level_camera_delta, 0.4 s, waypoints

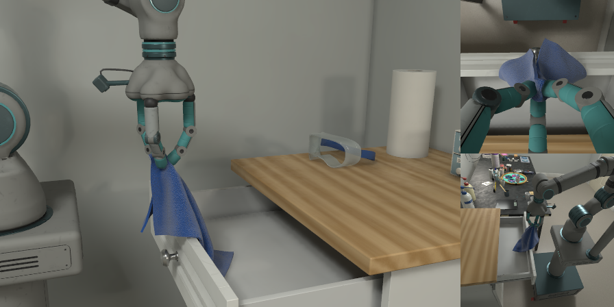R -124 219 863, 1 100 1, 19 -1 98, 5, tips 0 -10 179, 11 8 180, -11 8 179. Camera 1219, 0 24 97, 100 0 0

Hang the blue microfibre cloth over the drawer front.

R435609477500499501507t500522486i474483479m527483479
